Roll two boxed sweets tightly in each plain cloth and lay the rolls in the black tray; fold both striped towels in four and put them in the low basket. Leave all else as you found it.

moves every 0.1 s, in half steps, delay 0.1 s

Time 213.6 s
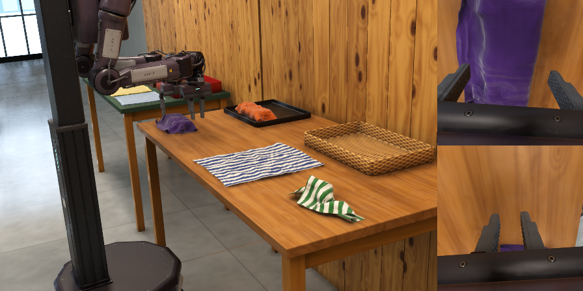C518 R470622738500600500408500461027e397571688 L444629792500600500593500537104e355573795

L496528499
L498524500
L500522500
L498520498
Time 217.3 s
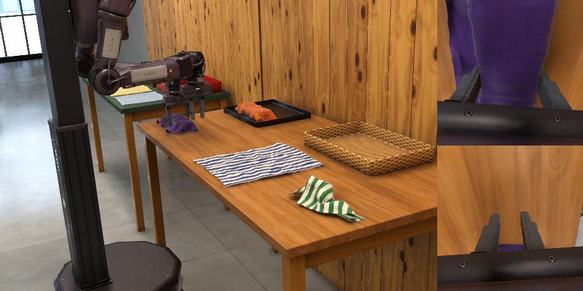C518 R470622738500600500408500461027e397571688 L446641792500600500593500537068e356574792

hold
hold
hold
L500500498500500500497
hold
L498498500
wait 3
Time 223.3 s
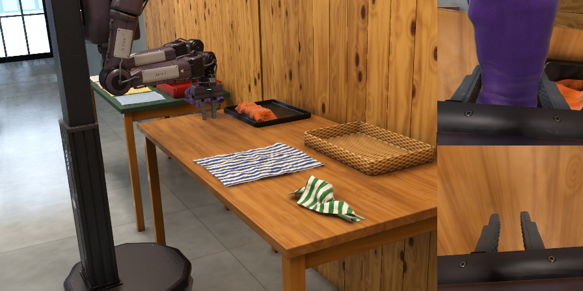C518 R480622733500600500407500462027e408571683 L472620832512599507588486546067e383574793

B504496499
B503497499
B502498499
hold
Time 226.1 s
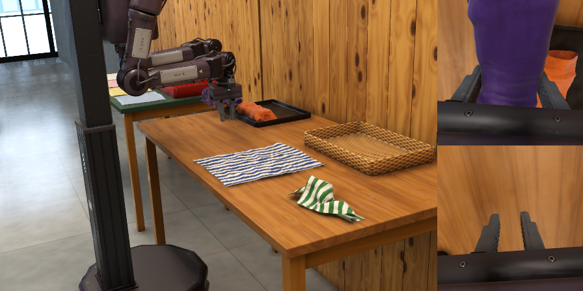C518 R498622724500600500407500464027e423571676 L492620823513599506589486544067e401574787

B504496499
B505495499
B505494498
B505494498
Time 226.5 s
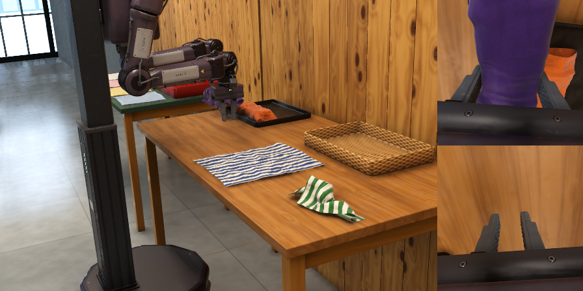C518 R499622723500600500407500464027e425571676 L493620823513599506589486544067e403574786

B506493498
B507493498
B507492498
B507492498
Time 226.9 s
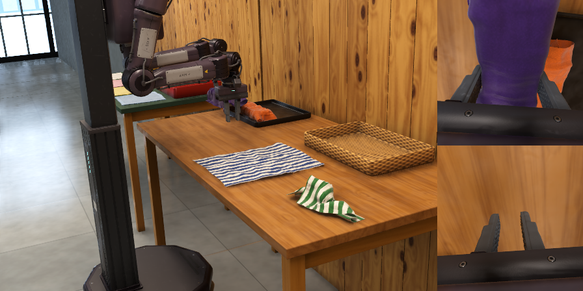C518 R503622721500600500406500465027e428571674 L498620820513599506589486543067e407574784

B507493498
B506494498
B505494499
B505494499
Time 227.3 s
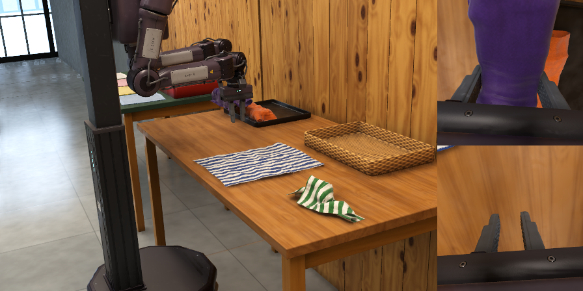C518 R508622719500600500406500466027e432571672 L503620818513599506590486542067e412574783

B505495499
B504496499
B503497499
hold
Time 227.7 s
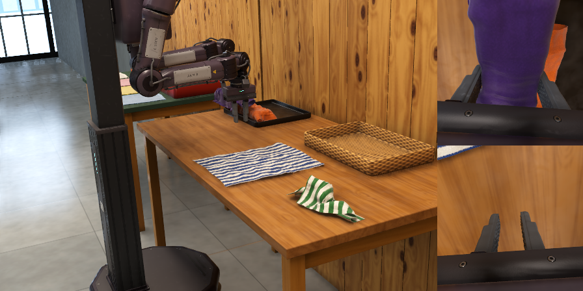C518 R510622717500600500406500466027e435571671 L506620817513599506590486542067e415574782

B500499500
B500499500
B501498499
B503497499
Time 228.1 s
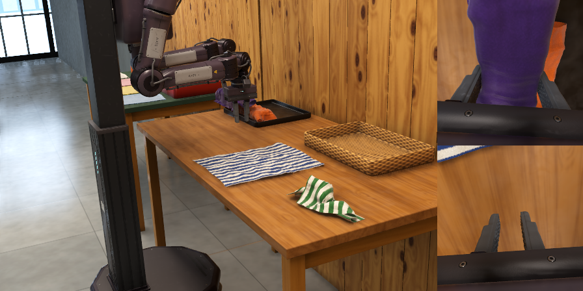C518 R511622717500600500406500466027e435571670 L507620816513599506590486542067e415574781

B504496499
B505495499
B505494498
B506493498
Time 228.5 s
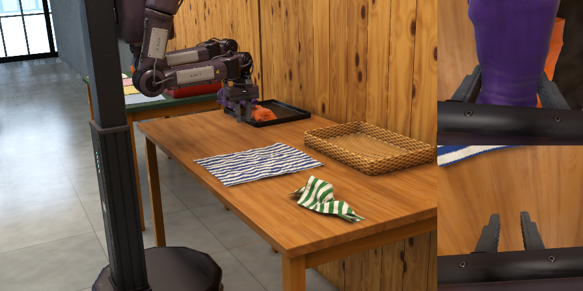C518 R513622716500600500406500466027e438571670 L509620815513599506590486542067e418574780

B506493498
B507493498
B507493498
B507493498
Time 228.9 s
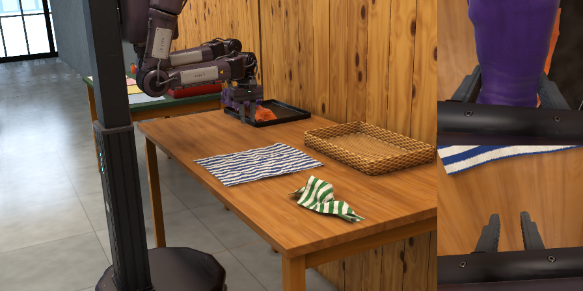C518 R517622713500600500406500467027e441571668 L514620813513599506590486541067e422574779

B506493499
B506493499
B505494498
B505495498
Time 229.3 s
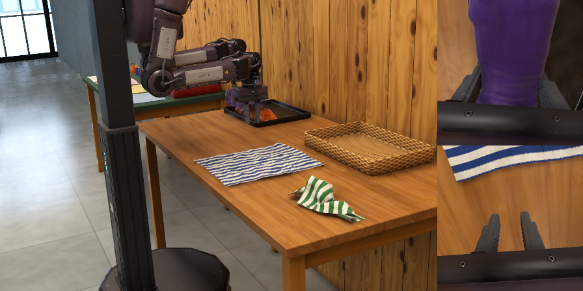C518 R521622711500600500405500467027e445571666 L518620811513599506590486541067e426574777

B504496499
B503497500
B502498499
hold
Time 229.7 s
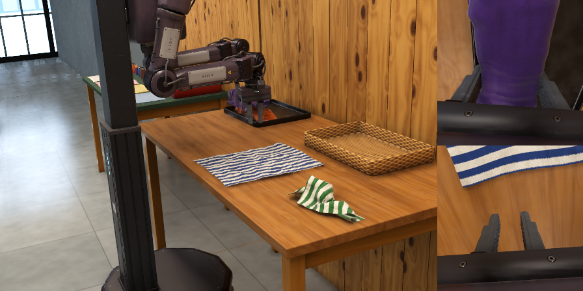C518 R523622710500600500405500468027e447571665 L521620809513599506590486540067e429574776

B504495499
B509489498
B512487497
B508492497
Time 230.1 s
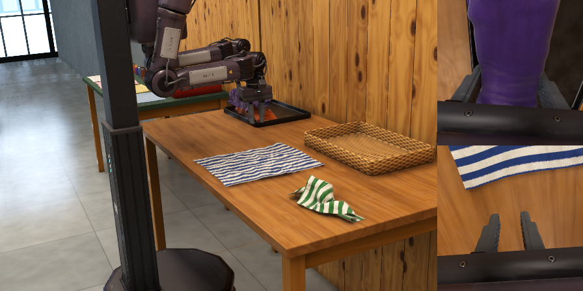C518 R525622709500600500405500468027e449571664 L523620808513599506590486540067e432574775

hold
hold
hold
hold
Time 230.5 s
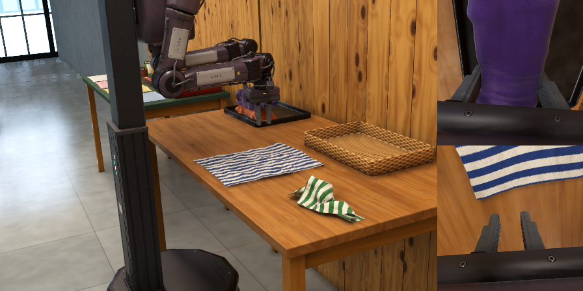C518 R529623706500600500405500469027e452571662 L528620806513599506591486539067e435574774

hold
hold
hold
hold
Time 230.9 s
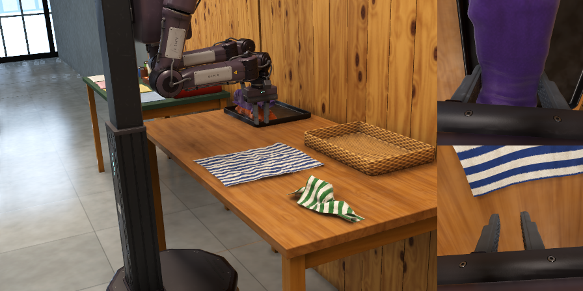C518 R528622707500600500405500469027e452571663 L527620806513599506591486540067e435574774

hold
hold
hold
hold
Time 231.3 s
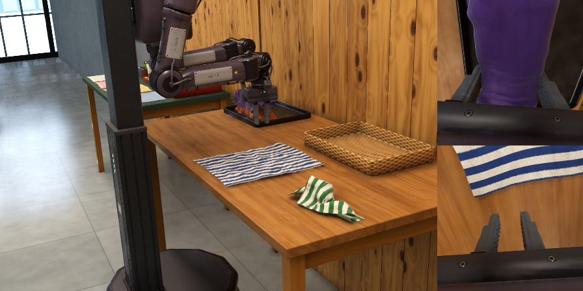C518 R528622707500600500405500469027e452571662 L527620806513599506591486539067e435574774

hold
hold
hold
hold
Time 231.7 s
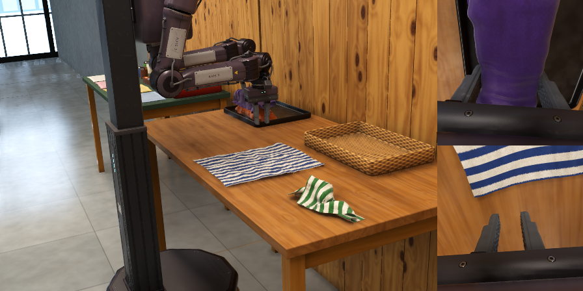C518 R529622707500600500405500469027e452571662 L527620806513599506591486539067e435574774

hold
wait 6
L525498514502500498500
L552500531503500493500
L569500542502500491500
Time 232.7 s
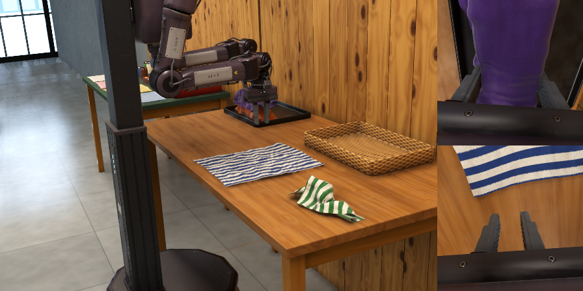C518 R528622707500600500405500469027e452571662 L531620809514599507591484539067e437573774

L573502544502500491500
L571502542503500493500
L562502539503500493500
L555504533503500493500
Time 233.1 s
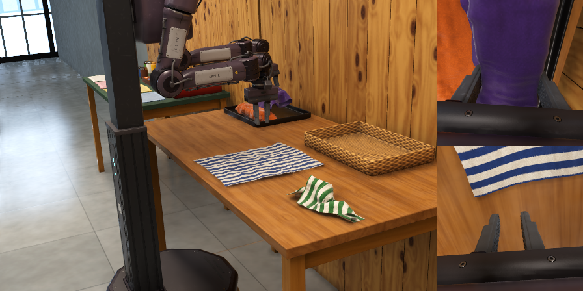C518 R529622707500600500405500469027e452571662 L545622817519598508590480539067e451570778

L545508526503500493500
L541512525
L537514522503500495500
L530514517
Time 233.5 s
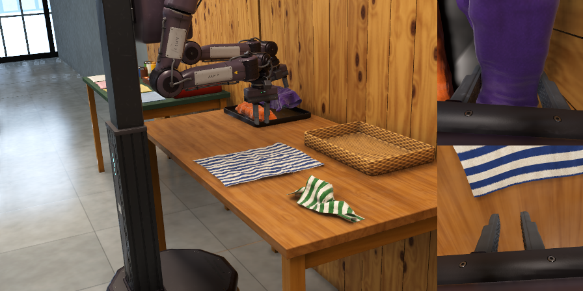C518 R528622707500600500405500469027e452571662 L557625825523597509589476539067e461565783

L521516513
L514516508
L507516503
L504514501
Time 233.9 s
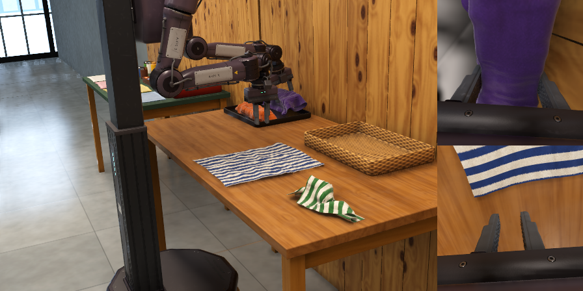C518 R528622707500600500405500469027e452571662 L562629827523597510589474538067e467561786

L502510502
L500506500
hold
hold
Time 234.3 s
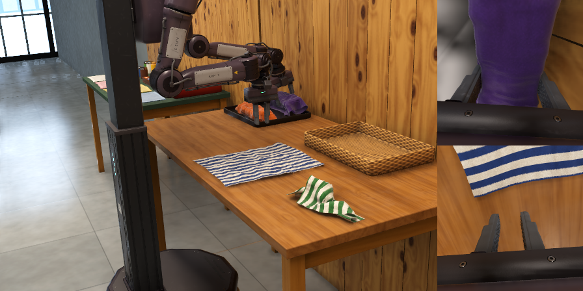C518 R528622707500600500405500469027e452571662 L563633828524597510589474538067e469560786

hold
L489498496498500502500
L484502493497500505500
L480506491497500507500
L478508490498500509500
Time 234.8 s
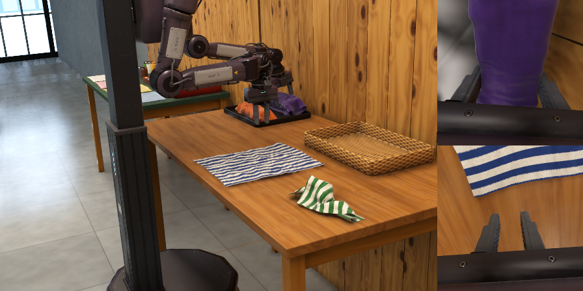C518 R528622707500600500405500469027e452571662 L562633827522597509589476539067e468560786

L476508490496500509500
L478506490496500509500
L478504490498500509500
L480502491498500509500
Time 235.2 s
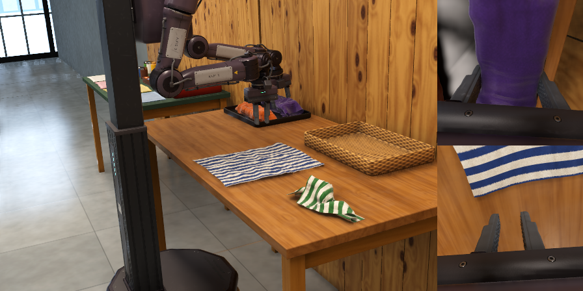C518 R528622707500600500405500469027e452571662 L557636825515599506590484539067e468560786

L480502491496500509500
L482502491496500509500
L482502493498500509500
L484500493498500509500
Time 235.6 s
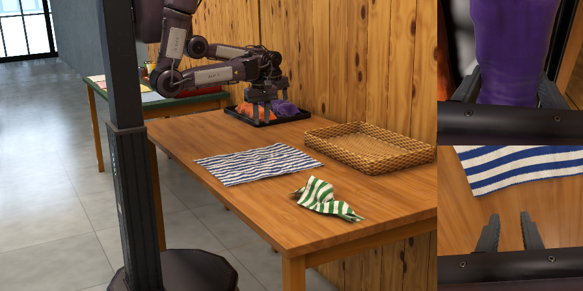C518 R528622707500600500405500469027e452571662 L554637824509600504591490540067e468560786

L487500494497500507500
L489500494499500504500
L489502494499500504500
L489502496499500504500
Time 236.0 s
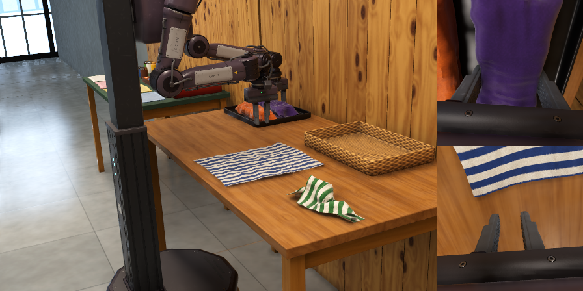C518 R528622707500600500405500469027e452571662 L551638823504600501592496540067e468560787

L491500496499500504500
L491500496
hold
L496498499498500500500
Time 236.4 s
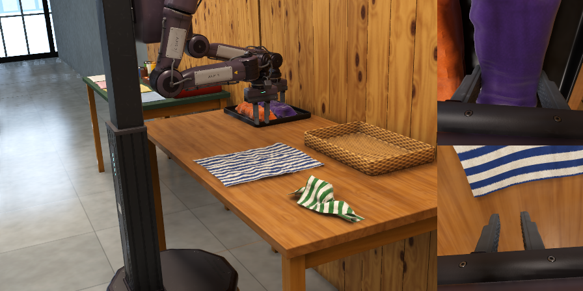C518 R528622707500600500405500469027e452571662 L549639822500600501592500540067e469559787

hold
hold
L498498498
hold
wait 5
